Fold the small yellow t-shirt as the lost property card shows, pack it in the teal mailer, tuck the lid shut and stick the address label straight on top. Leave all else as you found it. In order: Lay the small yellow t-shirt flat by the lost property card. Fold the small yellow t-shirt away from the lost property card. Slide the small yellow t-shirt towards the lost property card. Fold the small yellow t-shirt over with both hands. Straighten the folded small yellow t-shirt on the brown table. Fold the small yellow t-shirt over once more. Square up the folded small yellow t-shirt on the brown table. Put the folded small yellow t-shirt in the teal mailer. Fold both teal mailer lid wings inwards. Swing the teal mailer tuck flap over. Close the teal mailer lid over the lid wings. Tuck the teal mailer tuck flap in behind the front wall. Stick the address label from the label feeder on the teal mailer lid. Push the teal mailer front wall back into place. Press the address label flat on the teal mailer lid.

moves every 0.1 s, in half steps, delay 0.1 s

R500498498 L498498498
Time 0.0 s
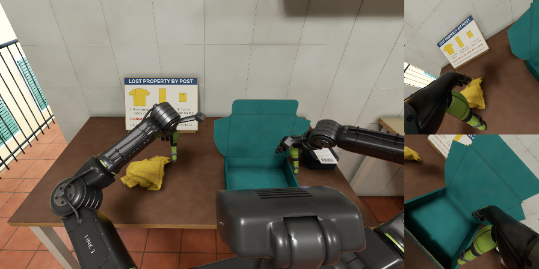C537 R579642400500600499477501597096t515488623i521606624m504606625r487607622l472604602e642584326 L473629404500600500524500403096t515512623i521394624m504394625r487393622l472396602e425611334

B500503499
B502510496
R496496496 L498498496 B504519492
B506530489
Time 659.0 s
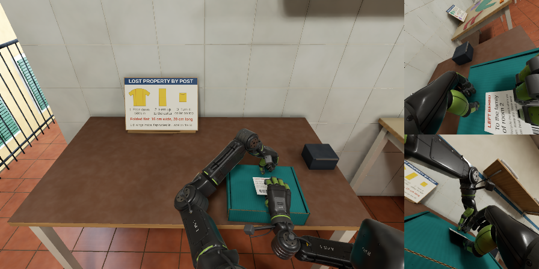C537 R561664384506557582508418556029t515522623i521566625m504566625r487566621l473569609e632666316 L568671415504600500410504456019t516471625i521437625m504437625r487436622l472434609e492652361

Rt500503501 L500508500
Rt500503501 Lt495498499
Rt500503501
Rt500503500
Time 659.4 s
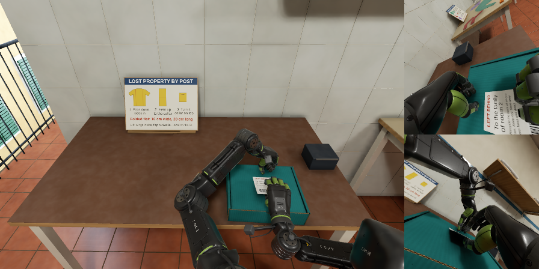C537 R561664384506557582508418557026t515525624i521566625m504566625r487566621l473569609e632666316 L568671415504600500410504456019t515470624i521437625m504437625r487436622l472434609e492652361

L500508500
R502500500
Lt497498500
Rt499500500
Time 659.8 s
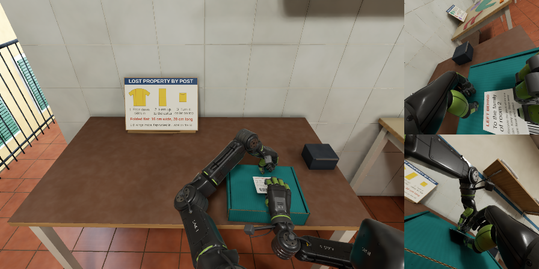C537 R561664385506557582508418556024t515527624i521566625m504566625r487566621l473569609e632666316 L568671415504600500410504456018t514470624i521437625m504437625r487436622l472434609e492652361

L502510500
hold
L502504500t497499500
L500494502498502502500
R500500500 L498482504494504503500
R500500500t500499500 L496470502490506503500t500500501
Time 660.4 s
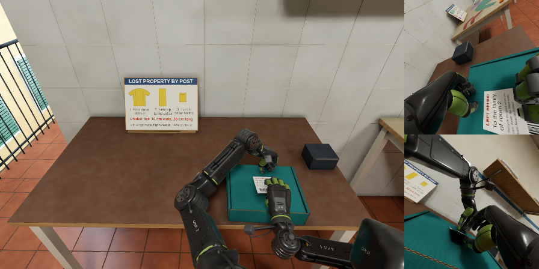C537 R561664385506557582508418557024t515527624i521566625m504566625r487566621l473569609e632666316 L568671415503600499410503456017t513469624i521437625m504437625r487436622l472434609e492652362

R500500498498500500500 L488468501492506505500t502501500
R502498498494500501500e500492504 L478474504t503501500
R502498498492500501500 L469482510500504500500
R500496500492500501500 L457486511
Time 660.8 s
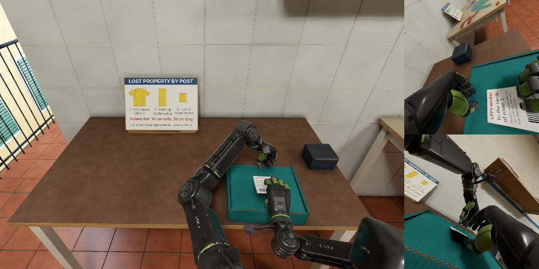C537 R561665385506559581508419558024t514527624i521566625m504566625r487566621l473569609e632666316 L565666417501600494409498459018t514469624i521437625m504437625r487436622l472434609e495648363

R500498500494500501500t501500500 L451490512500502500500
R502498500494500501500 L449492510500502500500
R502498500492500501500 L454494505
R502498500488500499500e499484508 L460494502500502502500
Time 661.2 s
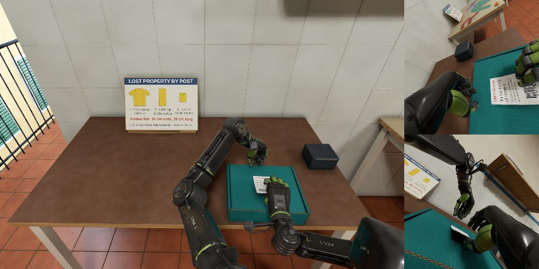C537 R561665385506563577509422562025t515527624i521566625m504566625r487566621l473569609e631665316 L555664419501600493408499461018t515470624i521437625m504437625r487436622l472434609e490646362

R500498500484498500500e502470514 L468496500
R500498502480498502500e502464516 L472496499
R502498502478500502500e500460516 L472498497
R502498502478500502500e500456516 L472498497
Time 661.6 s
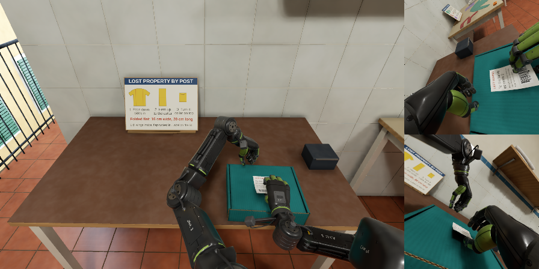C537 R561666386505572570508430571025t515527624i521566625m504566625r487566621l473569609e632660319 L547663420500600493407498462018t515470624i521437625m504437625r487436622l472434609e486646361

R500498502478500502500e502458514 L475498497
R500498502476500501500e498456514 L479498496
R500498502476500501500e497456512 L481496496
R500500502478500502500t499500500e499458510 L485496496
